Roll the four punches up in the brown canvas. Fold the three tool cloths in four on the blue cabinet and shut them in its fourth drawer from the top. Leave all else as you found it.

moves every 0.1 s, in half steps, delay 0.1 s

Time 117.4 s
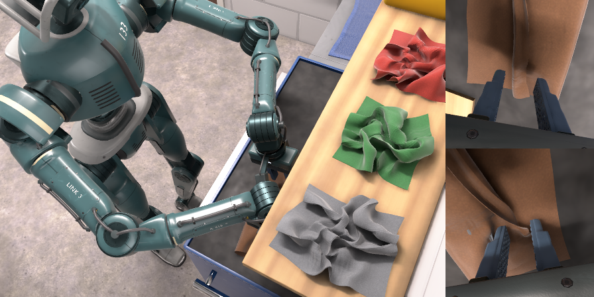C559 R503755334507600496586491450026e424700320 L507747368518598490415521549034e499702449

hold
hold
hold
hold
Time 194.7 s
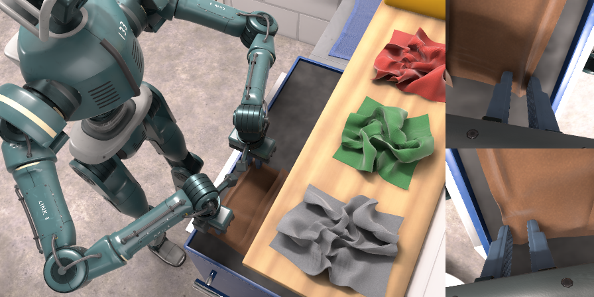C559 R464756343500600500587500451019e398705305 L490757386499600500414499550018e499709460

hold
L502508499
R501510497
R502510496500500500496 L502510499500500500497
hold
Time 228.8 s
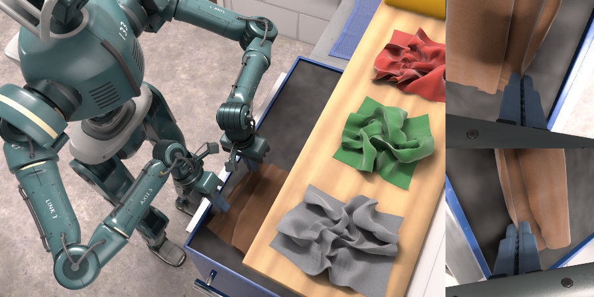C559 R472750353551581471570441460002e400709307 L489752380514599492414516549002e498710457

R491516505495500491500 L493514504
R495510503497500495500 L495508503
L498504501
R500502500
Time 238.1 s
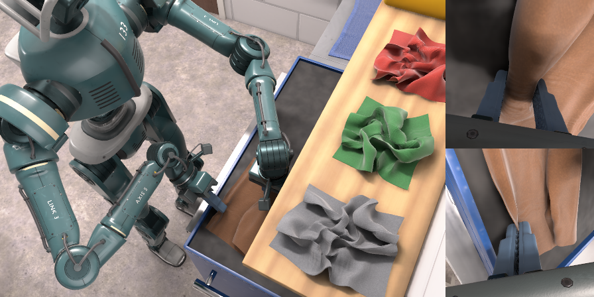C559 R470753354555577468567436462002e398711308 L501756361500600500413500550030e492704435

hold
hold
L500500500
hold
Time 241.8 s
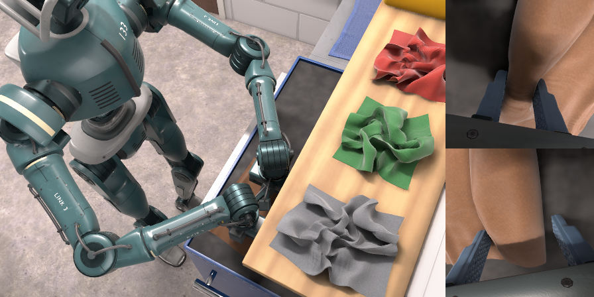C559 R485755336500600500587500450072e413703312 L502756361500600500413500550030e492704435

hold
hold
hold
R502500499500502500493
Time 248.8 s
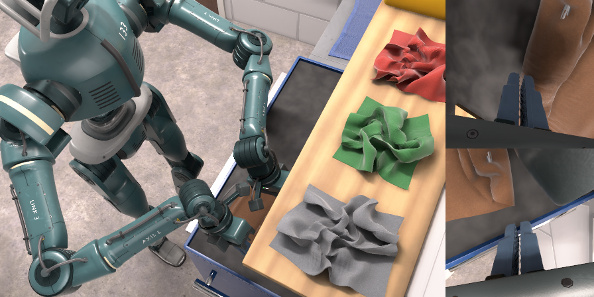C559 R487737321541588477577453456005e396697302 L511748350538590479422543545004e494701437

L500500500
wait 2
L500502500
L500504500
L500504500
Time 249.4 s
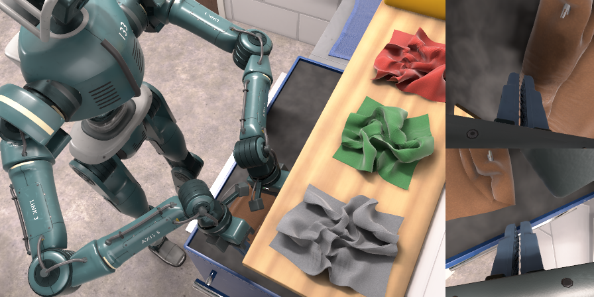C559 R487737321541588477577453456005e396697302 L511749350538590479422543545004e494702437

L500504500
L497504502
L493504504499500498500
L491504505498500497500
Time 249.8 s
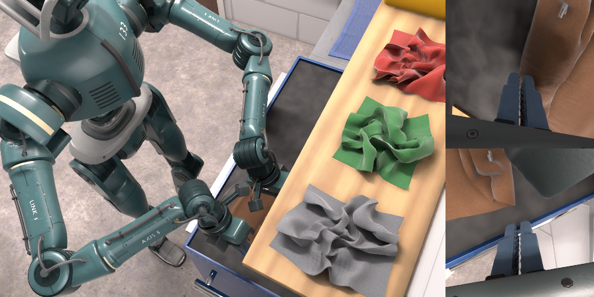C559 R487737321541588477577453456005e396697302 L510749351538590478422544545004e494702438

L491504505
L491504505499500498500
L491504505
L492504507499500498500
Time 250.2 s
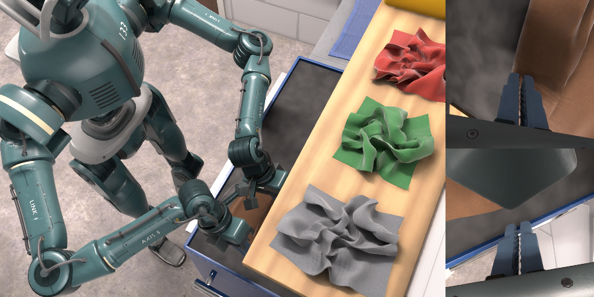C559 R487737321541588477577453456005e396697302 L508750352540589477423546544004e494703439

L491504505498500497500
L491504505
L491504505499500498500
L493504504499500498500
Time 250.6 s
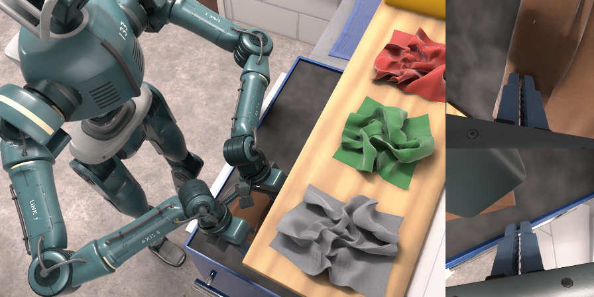C559 R487737321541588477577453456005e396697302 L506751353541588476424548544004e495704440

L492504502498500497500
L491504505
L491504505499500498500
L491504505499500498500
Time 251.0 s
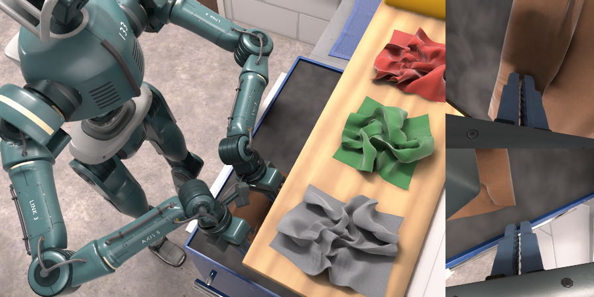C559 R487737321541588477577453456005e396697302 L505752354543587475425550543004e495705441

L491504505499500498500
L491506505499500498500
L491506505499500498500
L492506507499500498500
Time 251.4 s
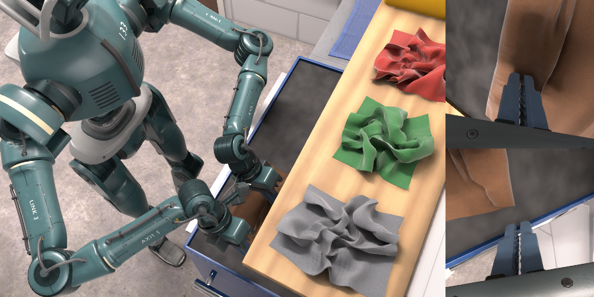C559 R487737321541588477577453456005e396697302 L503752355545586474426552543004e495706442

L492506507499500498500
L493504504499500498500
L493500504499500498500
L491502505499500498500
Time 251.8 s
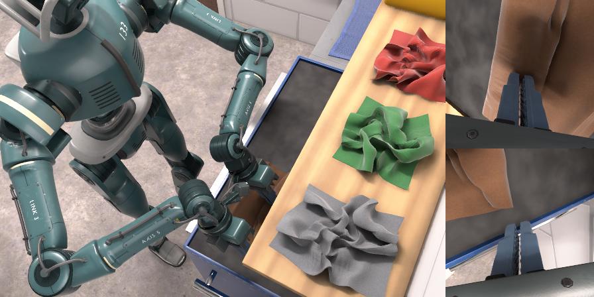C559 R487737321541588477577453456005e396697302 L501753356546585473427553542004e495707444

L491504505498500497500
L491504505
L491504505499500498500
L493504504499500498500
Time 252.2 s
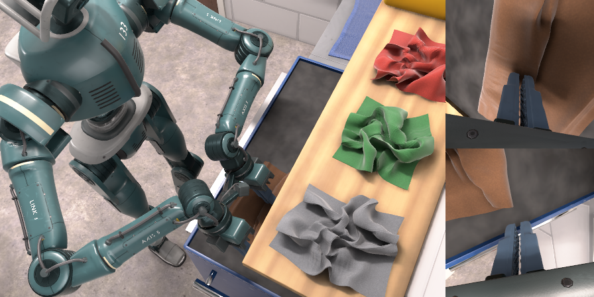C559 R487737321541588477577453456005e396697302 L499753357547584472427555542004e495708444

L493504504499500498500
L495502503499500498500
L498500501
hold
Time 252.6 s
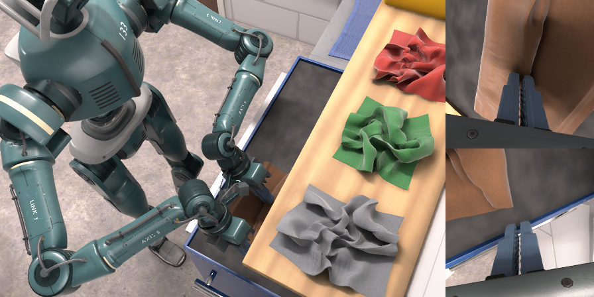C559 R487737321541588477577453456005e396697302 L498754358548583472428556541004e495709445

hold
R501502506500500500506 L500496500501500502504
R501506513501500502519 L501492502503500501508
R502510520503500505500 L501488506504500502500
R504514523504500507524 L502486508503500505516
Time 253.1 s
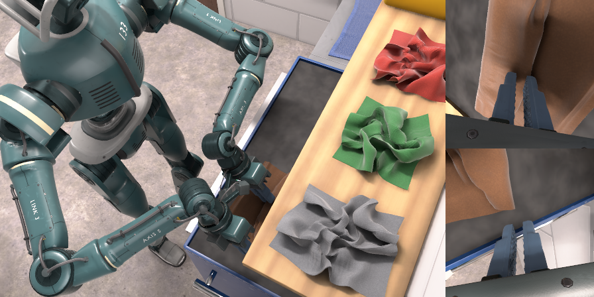C559 R487738323540589477577454456019e398697302 L498753358548584473428555542012e495708445

R507516524503500510500 L508490509505500509500
R511516523506500510522 L511492507506500510524
R515516521506500510500 L515494505506500510500
R515518521506500510522 L519494505506500510525
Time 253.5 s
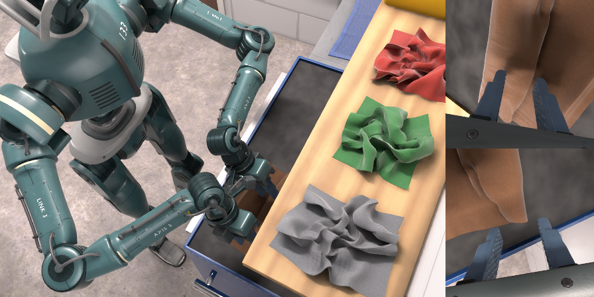C559 R489741328533592481580462454052e404699305 L500750360542588476424548544041e496706446

R514518520506500510500 L521494504507500512500
R514518517506500510515 L522496501507500512519
R511518515506500510500 L516500500507500512500
R508518509506500510503 L513502499508500514506
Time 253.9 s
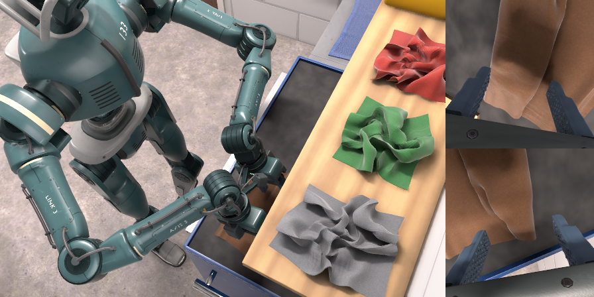C559 R492745332525596485583471453078e410700309 L504750361534592481420539546073e497704445

R507518508506500510500 L509506499509500516500
R507518508506500510500 L506508499510500517505
R503516505507500512500 L507510500510498517500
R502516503507500512504 L507512500510498517500
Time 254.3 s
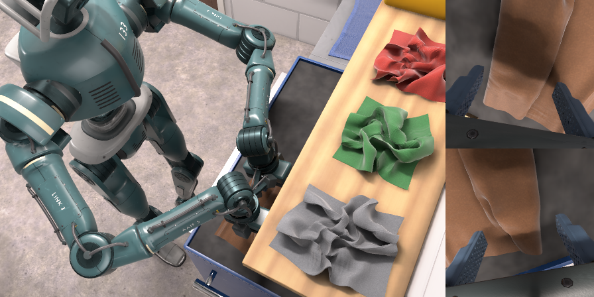C559 R493749334517598490585480452081e414701312 L506751361522597488416525549082e496703442

R503516501507502512500 L503512498510500517500
R503518501507500512500 L502512499510500517500
R502518499507500512500 L502512499509500516500
R500516500507500512500 L502512499508500514503
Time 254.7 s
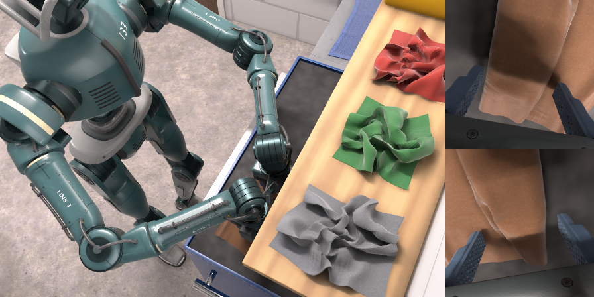C559 R494753334508600495587491451085e418701315 L507754360509600496414510550082e493703437

R500512500506500510500 L500510500507500512500
R500508500505500509500 L498506501505500509500
hold
L500502500
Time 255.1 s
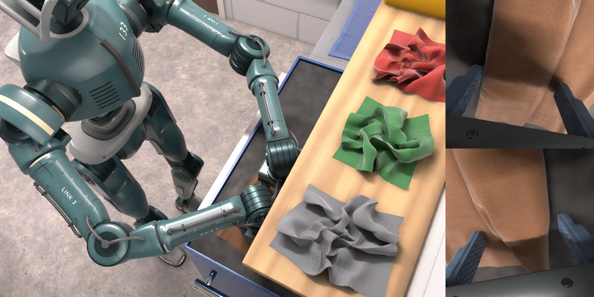C559 R494755334500600499587500450085e420702317 L507756360501600500413500550085e492702434

L500500500500500500500
R500500500
L502500499
hold
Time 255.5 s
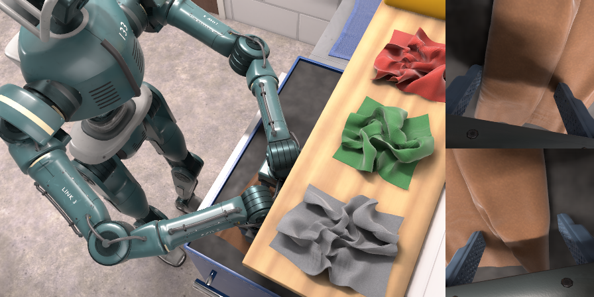C559 R494755334500600499587500450085e420702317 L507756360500600500413500550085e492702434

L500500500
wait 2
R500502500502500499495 L502502499498500501496
R502502499503500501491 L503504498499500503492
R505502497 L508504498
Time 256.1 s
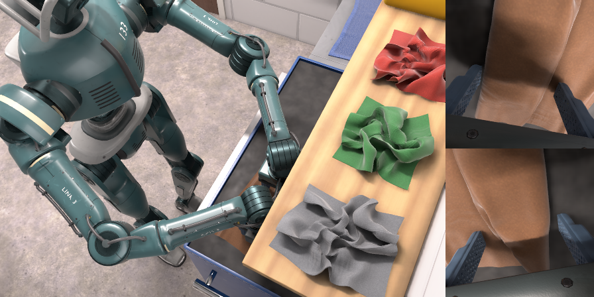C559 R494756334500600500587500450078e420702317 L508756360500600500413500550078e492702433

R507500496500500500496 L507502496500500500497
R507500496 L507500496
R507500496500500500496 L509500495500500500493
R509500495 L509500495500500500495
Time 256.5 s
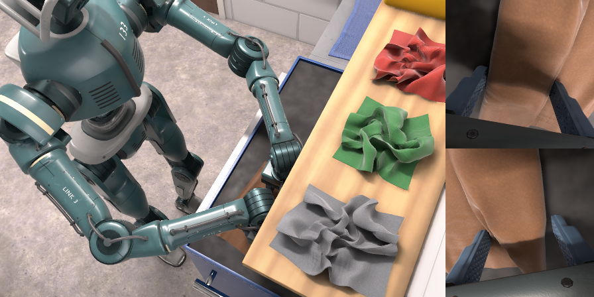C559 R495756333500600500587500450068e421702318 L509756359499600500413500550069e491701432

R509500495500500500497 L507500496500500500497
R507500496 L507498496
R507500496 L509498495
R509500495 L509498495
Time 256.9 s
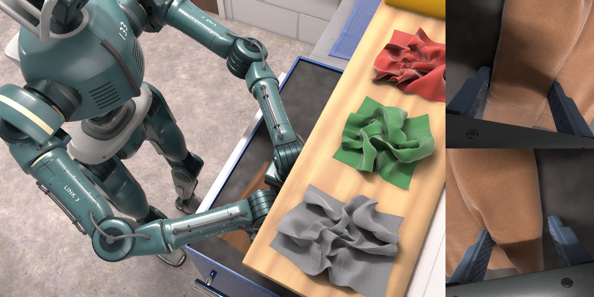C559 R497756332500600500587500450065e423701319 L511756358499600500413499550067e490700430

R511498496 L509498495
R509498495 L509498495
R507500496 L509498495
R505500497
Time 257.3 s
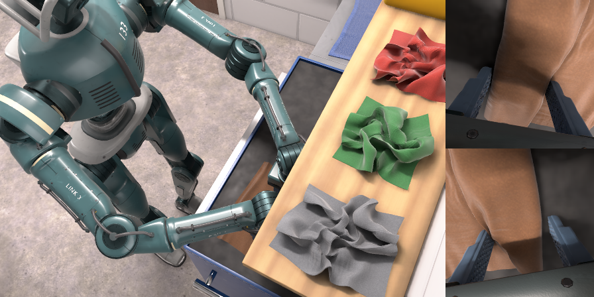C559 R499756331500600500587500450065e424701320 L513756357499600500413499550064e489699428

hold
hold
L502500499500500500503
hold
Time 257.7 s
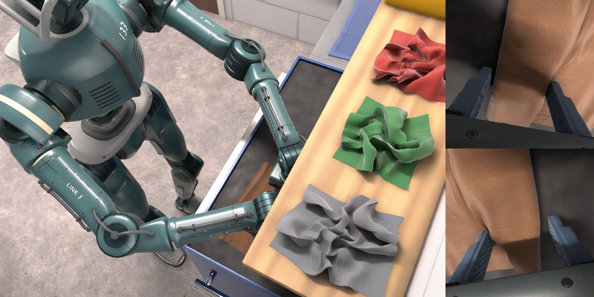C559 R499755331500600500587500450065e424700321 L513756357499600500413499550064e489699428

L500500500
hold
hold
R498500501500502500496 L498500501499500498495
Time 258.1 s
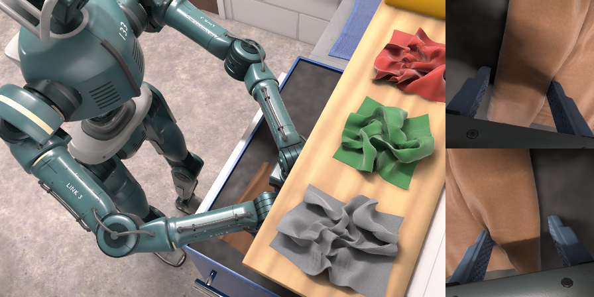C559 R499755331500600500587500450065e424700320 L513756357499600500413499550067e489699428

R496500500500502500492 L497500502499498498490
R495500503e496494493 L497500502
R497500502 L497500502500500500500
hold
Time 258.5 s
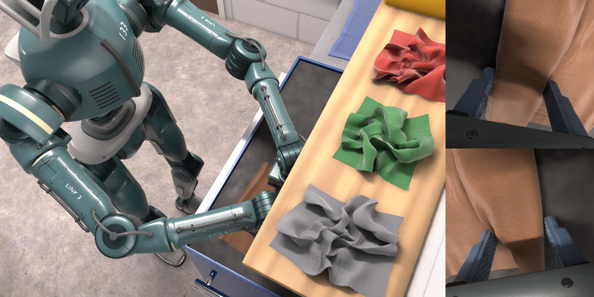C559 R499755332500600500586500450057e424700319 L513756357500600500413500549058e490700429

R498500501 L498500501
R498500501500500500497 L498500501500500500493
R500500500500500500497
R500500500 L502502499
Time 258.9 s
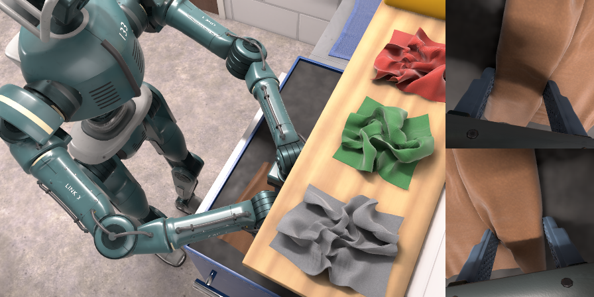C559 R498755332500600500586500450054e424700319 L512755358500600500413501550056e490700430

hold
hold
R502502499500500500497 L502510499500500500493
R502502499500500500508
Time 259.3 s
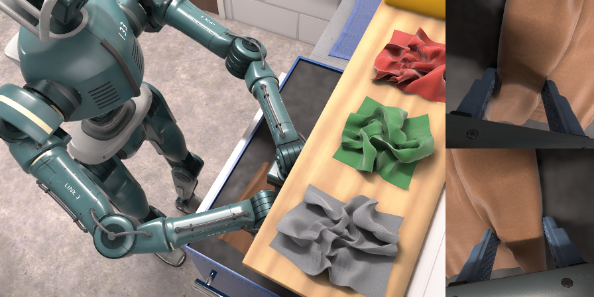C559 R498755332500600500586500450051e423700319 L512754358500600500413500550052e490699429

L505512497
hold
R502502496500500500497 L505514497499500498492
L505516497
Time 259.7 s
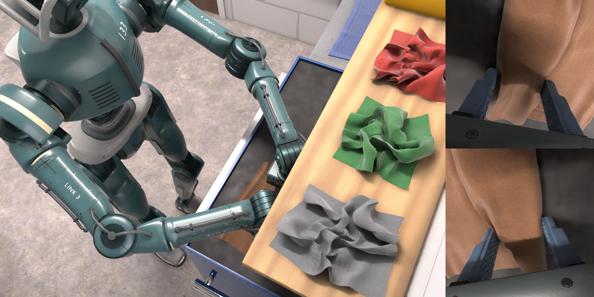C559 R498755332500600500586500450049e423700319 L512754358500600500413500550044e490699429

R503502498 L505518497
L500510500
hold
L500504500
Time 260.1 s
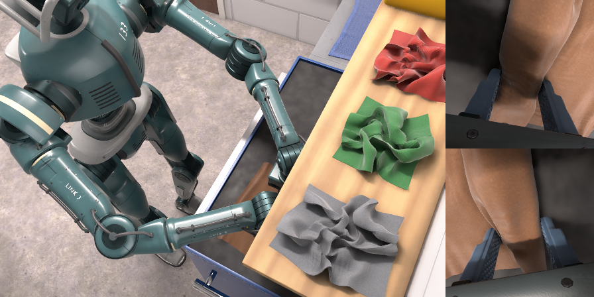C559 R499755332500600500586500450049e424700319 L513756357500600499413500550044e490700429

hold
hold
R502500499497500495497 L500498500497500495500
R502498499494500490492 L500496500495500491497
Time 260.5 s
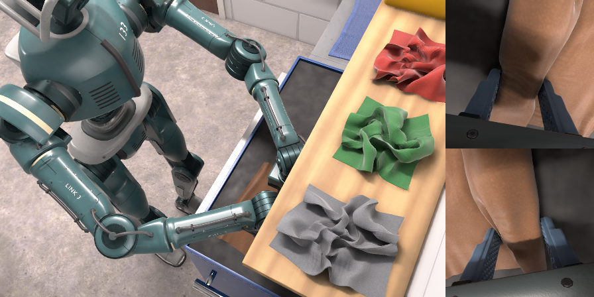C559 R499755332501600500586499450048e423700319 L513757357501600499413501550044e490701430

R500496500493500488500 L500496500494500490500
R500496500493498488500 L500496500495500487493
R502498499493500488500 L502494499493500488500
R503498498494500490495 L502494499494500490500
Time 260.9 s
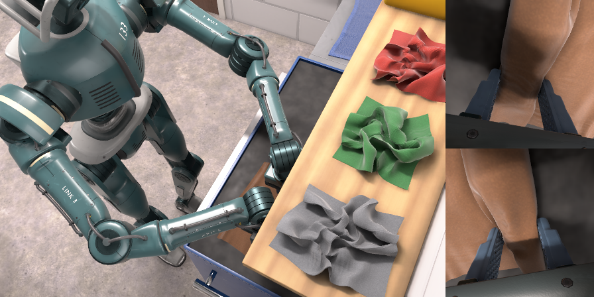C559 R499755331511599494586487450041e419701316 L513756357511599494414512549043e492702434

R503496498494500490500 L502496499494500490490
R503498498495500491497 L502502499495502491500
R503500498497500495500 L503508498497502495497
R503500498498500497497 L504504500498500497494
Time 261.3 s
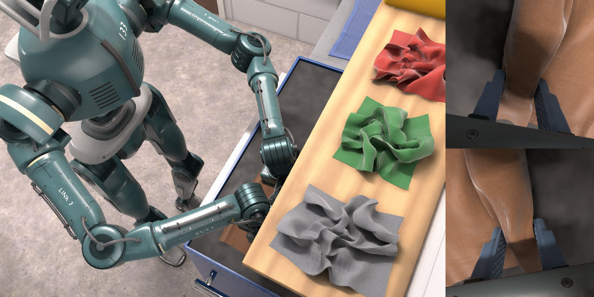C559 R500754331517598490585481451033e418701315 L513755357517598490415520549032e493703437

R503500498498500497500 L504504500
R503500498498500497500 L504504500501500497500
L502502499
hold
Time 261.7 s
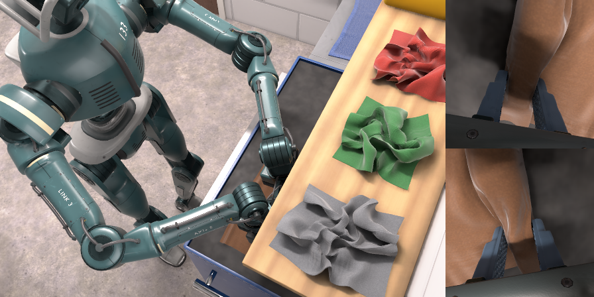C559 R500754331519597489584478451030e417701314 L514755357520597489416522549029e493703437

L500502500500500500500
hold
hold
L500500500
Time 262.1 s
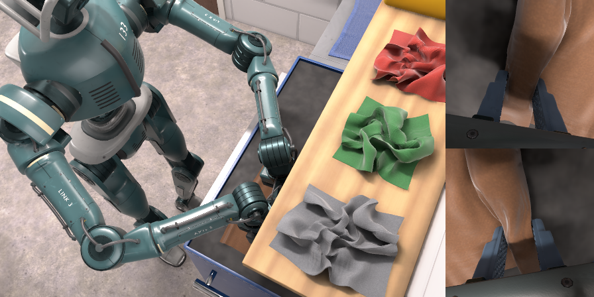C559 R500754331519597489584478451030e417701314 L514755357520597489416523549029e494703437

hold
hold
hold
hold
